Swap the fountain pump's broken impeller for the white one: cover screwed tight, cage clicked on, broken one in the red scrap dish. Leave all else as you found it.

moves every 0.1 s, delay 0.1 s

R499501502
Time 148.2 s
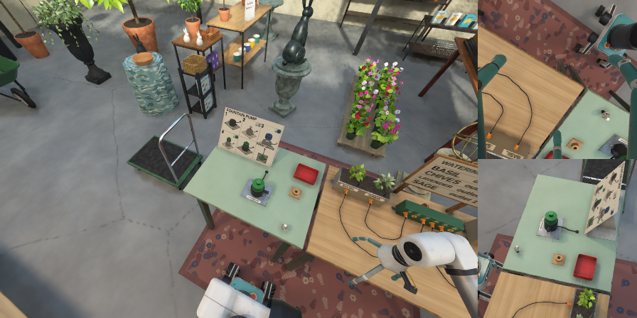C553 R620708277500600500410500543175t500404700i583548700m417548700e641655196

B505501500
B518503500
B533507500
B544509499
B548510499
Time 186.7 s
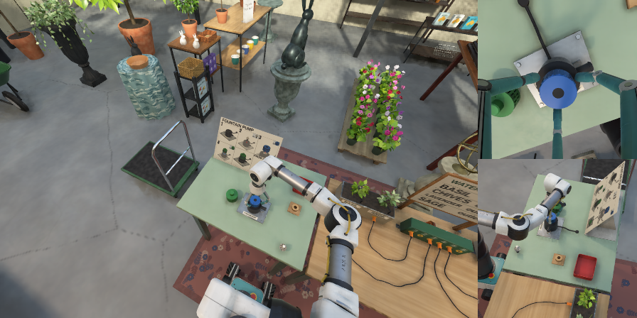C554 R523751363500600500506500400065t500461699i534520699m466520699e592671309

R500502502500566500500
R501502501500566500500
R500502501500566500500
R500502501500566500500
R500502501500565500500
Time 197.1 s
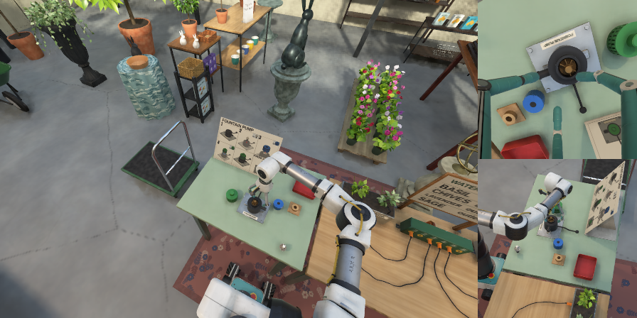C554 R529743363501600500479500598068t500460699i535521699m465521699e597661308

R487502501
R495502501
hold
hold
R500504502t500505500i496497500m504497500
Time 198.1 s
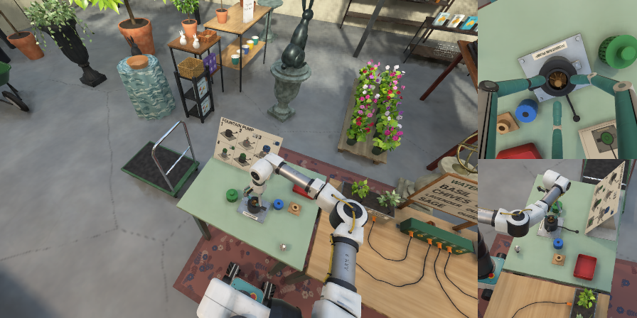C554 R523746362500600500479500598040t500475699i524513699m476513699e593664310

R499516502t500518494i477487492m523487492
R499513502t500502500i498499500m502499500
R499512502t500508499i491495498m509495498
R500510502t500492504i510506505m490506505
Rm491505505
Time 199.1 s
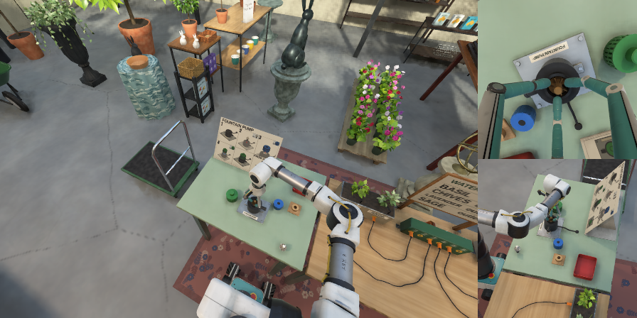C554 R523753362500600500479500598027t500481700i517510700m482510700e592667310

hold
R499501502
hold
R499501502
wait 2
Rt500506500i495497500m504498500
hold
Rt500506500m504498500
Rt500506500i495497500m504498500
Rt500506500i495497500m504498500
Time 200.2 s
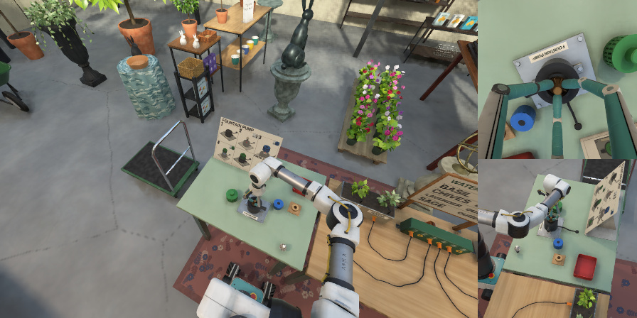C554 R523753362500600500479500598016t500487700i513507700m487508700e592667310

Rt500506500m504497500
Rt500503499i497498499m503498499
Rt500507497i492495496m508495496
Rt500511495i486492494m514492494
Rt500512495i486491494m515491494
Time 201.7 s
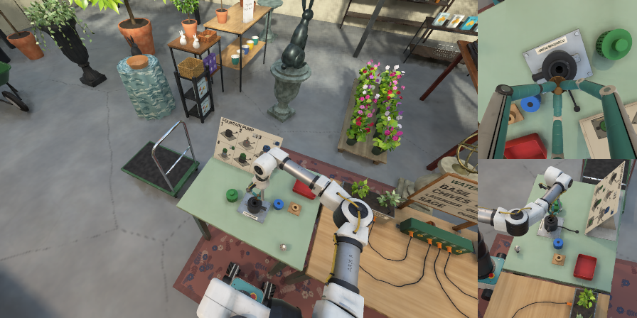C554 R528736364500600500482500598009t500491699i509506699m489506699e596658309

R558502523499516500500
R560502523500516500500
R560502523500517499500
R559502523500517499500
R559503524500517499500
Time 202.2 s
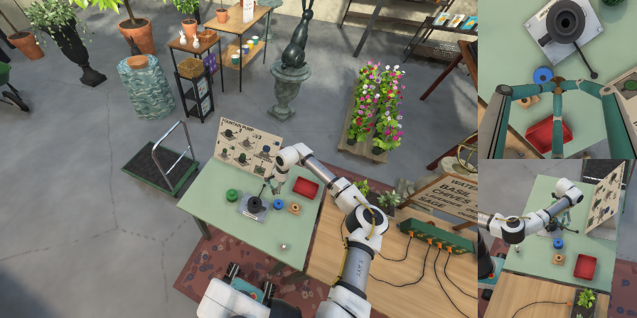C554 R552736373499600499506501600009t500491699i509506699m489506699e605658303

R559503524500516499500
R560502524501516499500
R560502524501516500500
R559502523501516500500
R557503523500517500500
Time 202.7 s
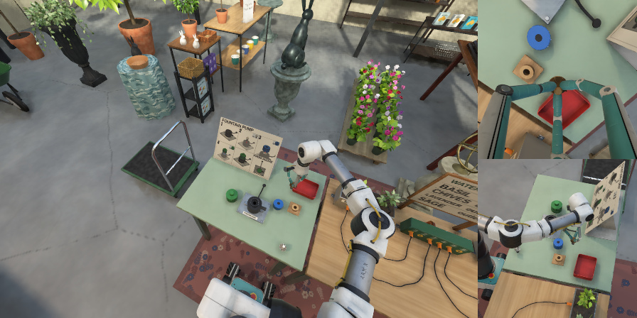C554 R579736383500600500531500595009t500491699i509506699m489506699e608659301

R553504522500516499500
R548507520500515499500
R539515517500511499500
R527526512
R515530509
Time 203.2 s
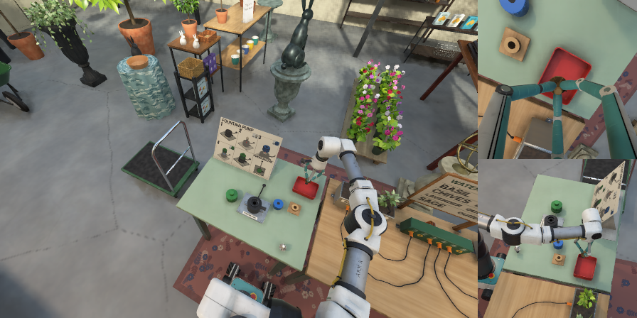C554 R601738390499600499552501585009t500491699i509506699m489506699e603661304

R506527506
R502518504501500499500
R500510503
hold
hold
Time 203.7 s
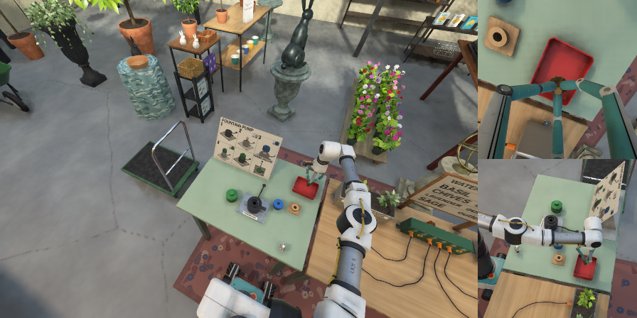C554 R605747392500600500554500584009t500491699i509506699m489506699e600666305

hold
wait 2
R501502504
Rt500509497i485492494m515492494
hold
hold
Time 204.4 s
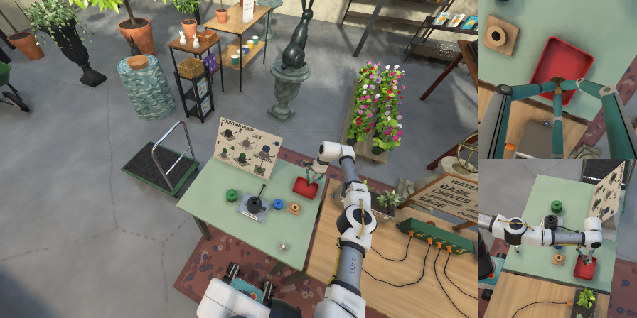C554 R605748392500600500554500584009t500491699i509506699m489507699e600666306

hold
R500506504
R501513504
R501522503
R501529503
R501530503
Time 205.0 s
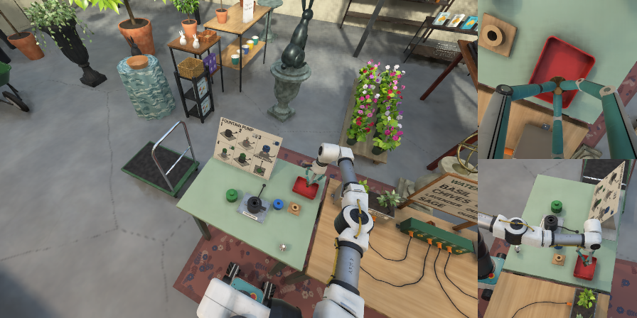C554 R605752392500600500554500584009t500491699i509506699m489507699e599668306

R501528503
R500520504
R500513503
R500507504
hold
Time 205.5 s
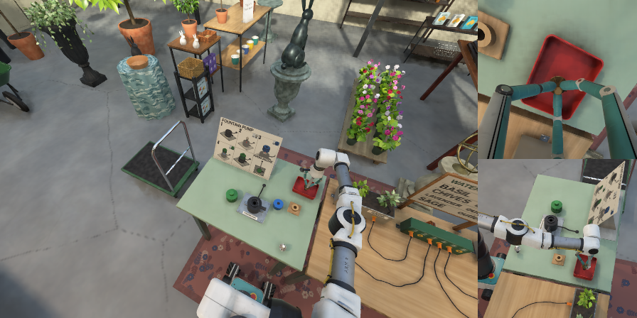C554 R605761392500600500554500584009t500491699i509506699m489507699e595673307

hold
hold
Rt500505499i492496497m508496497
Rt500501500i500500501m500500501
Rt500499500i501500500m499500500
Rt500498500i501501500m499501500
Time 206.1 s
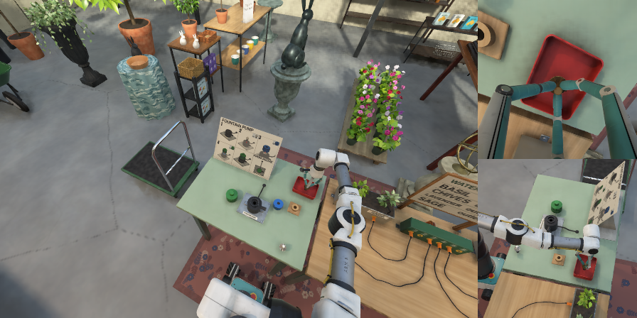C554 R606761392500600500554500584010t500491700i510506700m489507699e595673307

Ri502501499m498501499
Rt500497500i502502500
Rt500490500i507504500m493504500
Rt500489500
Rt500493500i505502500m496502500
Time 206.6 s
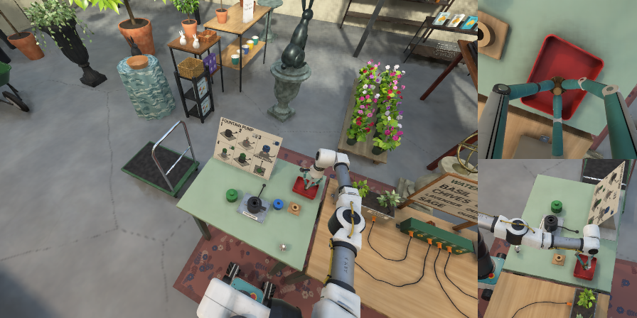C554 R605761392500600500554500584019t500485700i513509700m485509699e595673307

hold
hold
hold
R501496503
R501486503
R498474499
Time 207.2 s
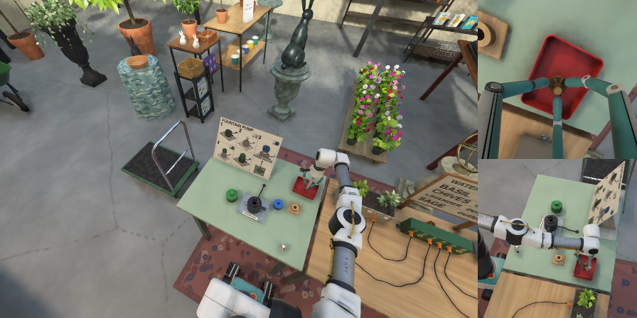C554 R606760392500600500554500584030t500478700i518511700m481511699e596673307

R492464490
R484466476
R476477461
R470492450
R467500445
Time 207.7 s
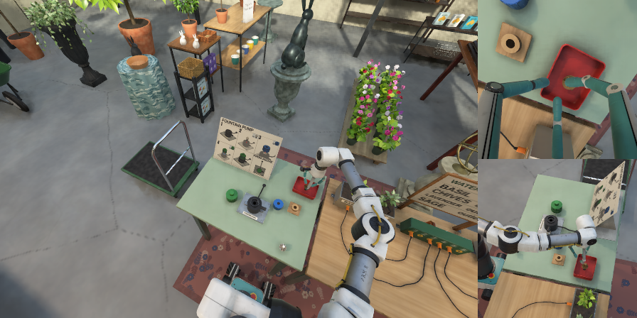C554 R600747382501600501554499584030t500478700i518511700m481511699e610665298

R466502444e538492461
R466502444
R465503445
R465504445
R466503445
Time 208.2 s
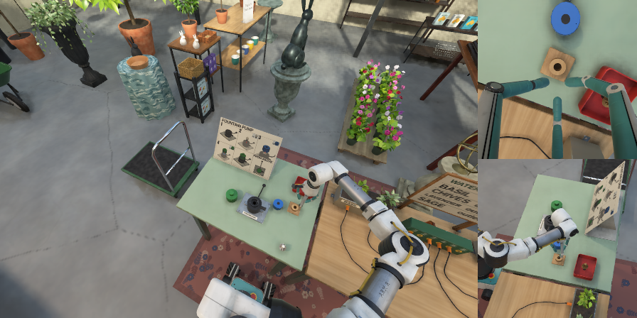C554 R585747358501600501554499584030t500478700i518511700m481511699e626662283

R466503445
R466502445
R466502445
R467502445e510495483
R467502445e508495486
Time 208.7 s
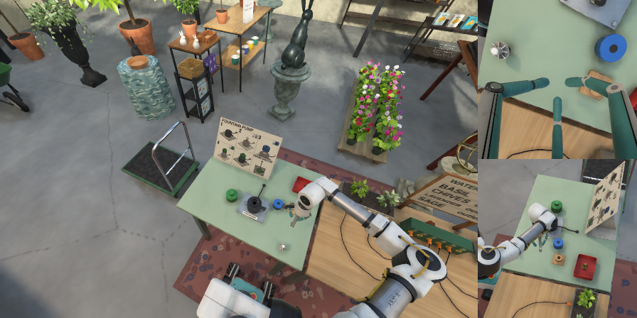C554 R570748333500600501554499584030t500478700i518511700m481511699e632663273

R468502448e506498489
R471502453
R477502461
R482502471
R488502482
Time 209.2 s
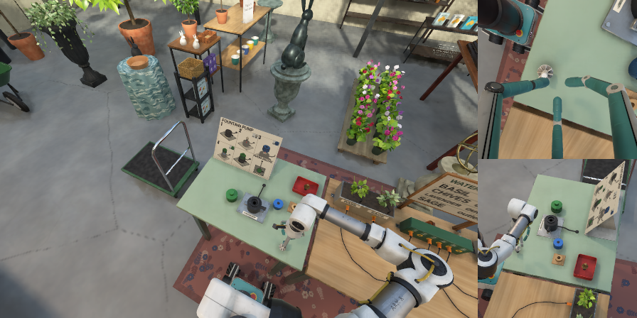C554 R557748311500600501554499584030t500478700i518511700m481511699e634662270

hold
hold
R499501501499500500500
hold
hold
hold
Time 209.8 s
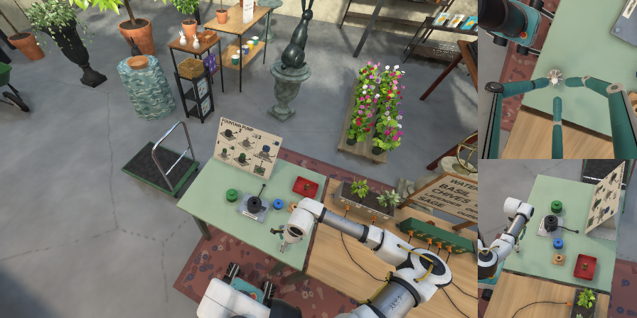C554 R555748307500600500554500584030t500478700i518511700m481511699e634663271

hold
R500501501
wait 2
R500507500t500502499i497498499m502499499
R500513498t500507498i492495497m507496498
R501523496t500501500i498499500m501499500
R502528496t500504499i495497499m505497499
R502529497t500498501i504502501m498501501
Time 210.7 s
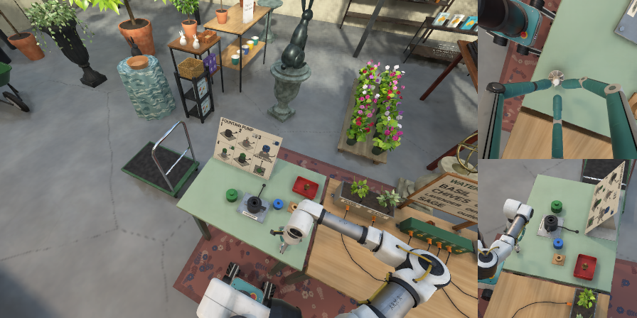C554 R555751306500600500554500584020t500483698i513507698m486508698e634665270

R501525499i503502501m498501501
R500519500
R500514502
R500508502
hold
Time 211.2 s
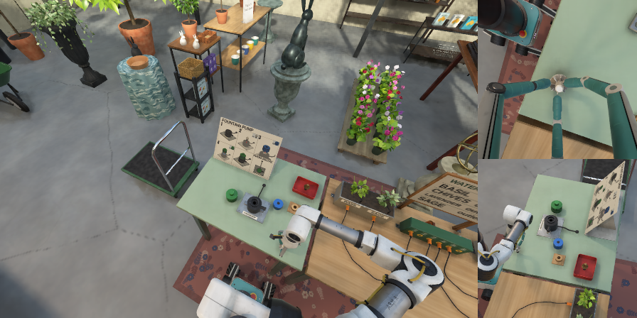C554 R556761305500600500554500584025t500481699i517510700m483510699e634670269

hold
R499502501
hold
Rt500502500i497498500m502499500
R499502503t500504500i495497500m504498500
Rt500504500
R499502503t500504500i495497500m504498500
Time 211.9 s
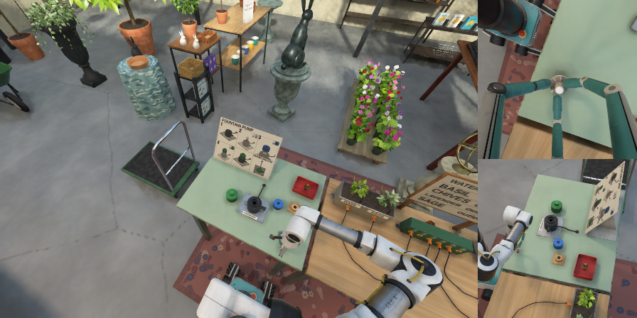C554 R556762305500600500554500584021t500483699i514508700m485509699e634670269

Rt500504500i495497500m504498500
R499501502t500504500i495497500m504498500
Rt500504500i499500500m500499500
Rt500501500i497499499m502499499
Rt500504498i492495496m508496497
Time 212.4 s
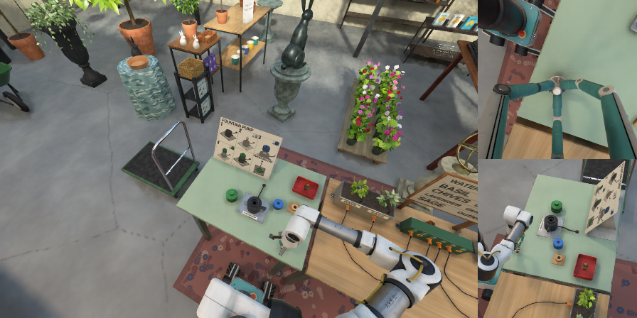C554 R556762306500600500554500584011t500488700i510505700m488507700e634671270

Rt500508497i486492494m514493495
Rt500510496i485491494m515492494
R500497502
R500491501
R500483501
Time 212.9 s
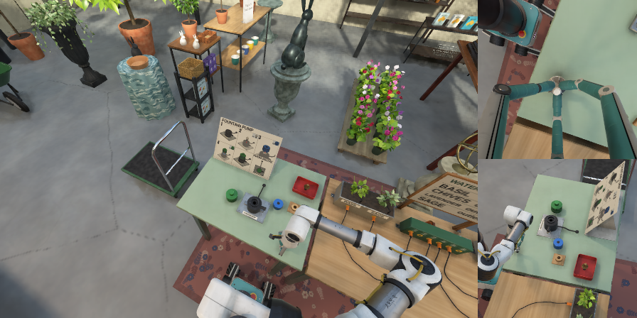C554 R556762306500600500554500584009t500489699i508504699m490506699e634670270

R499474501e504482497
R499462502
R498452504
R493451513
R487457522499499500500
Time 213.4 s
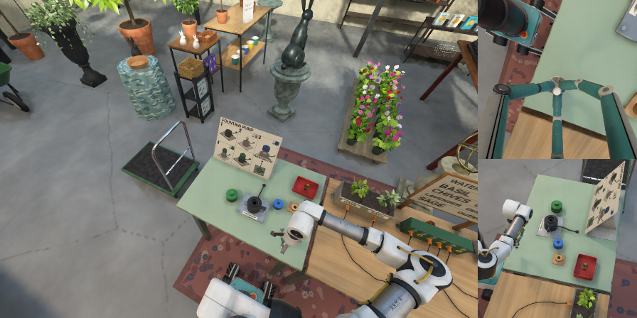C554 R556748306500600500554500584009t500489699i508504699m490506699e635663269

R483471528499492499500
R483485529499485499500
R482496531500480500500
R480501535500478500500
R477503541500478500500
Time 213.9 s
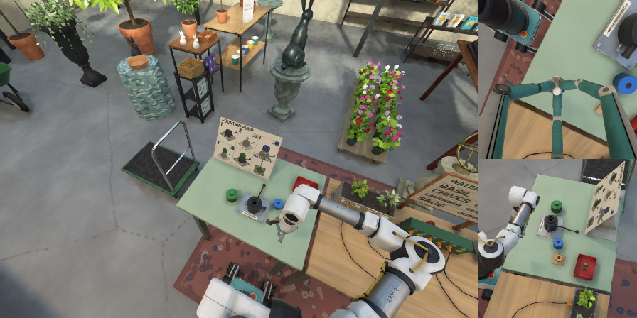C554 R549736316501600499541500591009t500489699i508504699m490506699e629657280

R474503545500478500500e473498532
R472503547500478500500e471495532
R472503548501478500500e470498530
R473503548501478500500e468499529
R473503548501478501500
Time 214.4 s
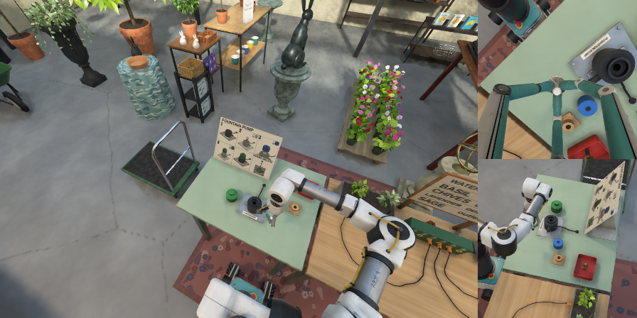C554 R539736335501600499508501600009t500489699i508504699m490506699e616657295

R473503547501478501500
R473503546501478500500
R475502542501480500500
R478503537501483500500
R483502529501487500500
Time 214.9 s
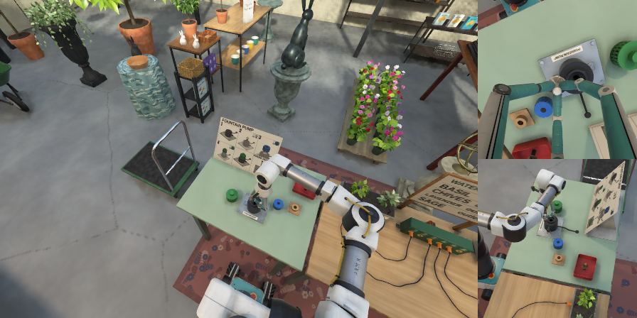C554 R527737354500600499475501597009t500489699i508504699m490506699e600658306

R489502521501491500500
R494501512501495500500
hold
hold
hold
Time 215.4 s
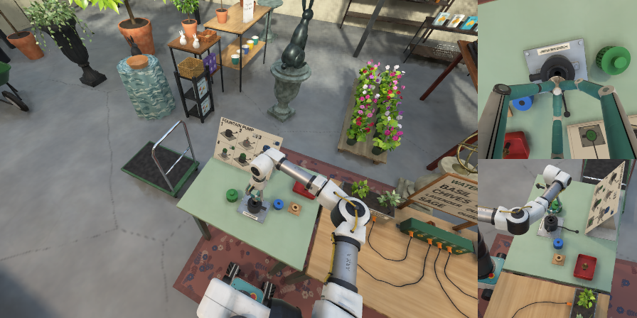C554 R523737362500600500462500593009t500489699i508504699m490506699e593659310

R499505502
R499509502
R499515503
R498519503
R498520503
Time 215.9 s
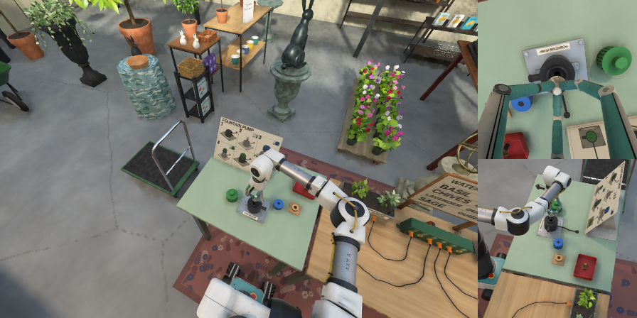C554 R523740363500600500462500593009t500489699i508504699m490506699e593661310

R499518502
R500514502
R500512501
R499510501
R499508502
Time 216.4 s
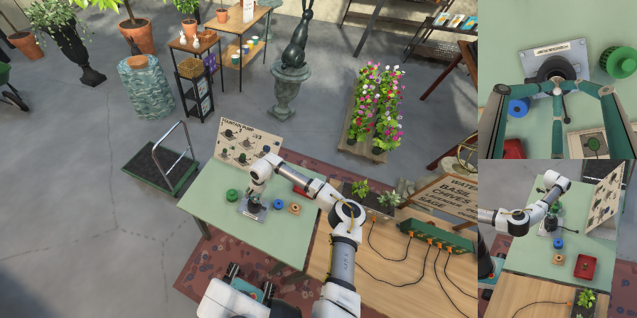C554 R522746363500600500462500593009t500489699i508504699m490506699e592663310

R499505502i485493494m515493494
hold
hold
hold
R500505502
R500508502499500500500
